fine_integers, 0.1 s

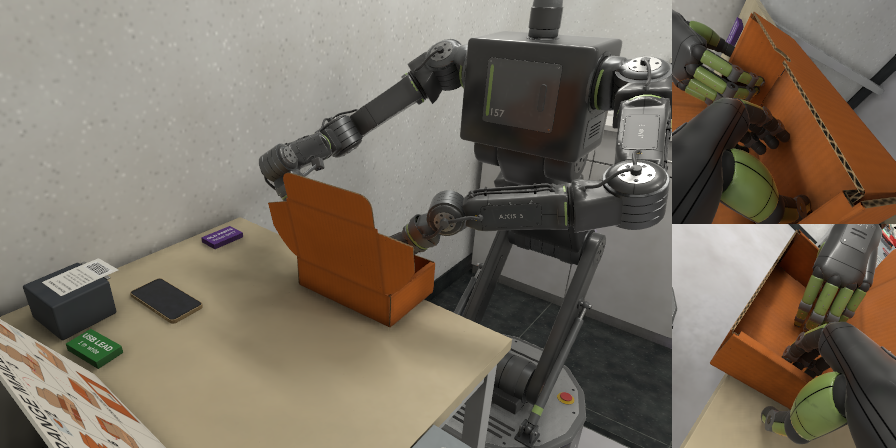R 507 -215 835, 0 1 -100, -2 100 1, 42, tips 15 22 125, 20 79 125, 4 79 126, -12 78 122, -27 74 109. L 512 -55 819, 33 -3 -94, 0 100 -3, 59, tips 15 -10 124, 21 -83 126, 4 -84 126, -12 -85 122, -27 -86 109. Base. Camera 1205 485 1402, -65 -61 -44, -68 73 -2
50706,-21486,83472,-289,31389,172,4223,1538,2200,12458,2044,7917,12532,376,7928,12564,-1226,7808,12190,-2743,7437,10945,51155,-5473,81869,-5,28047,-445,5880,1500,-1007,12433,2106,-8333,12560,437,-8440,12568,-1207,-8460,12167,-2726,-8621,10890,0,0,0

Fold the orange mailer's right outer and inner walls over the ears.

50931,-21514,82453,-188,31398,96,3824,1538,2600,12458,2144,7908,12532,351,7838,12576,-1227,7689,12189,-2743,7037,10945,50844,-5135,80560,-29,28196,-371,6150,2400,-737,12458,2206,-8441,12578,442,-8434,12572,-1205,-8476,12168,-2729,-8622,10888,9,-13,-2
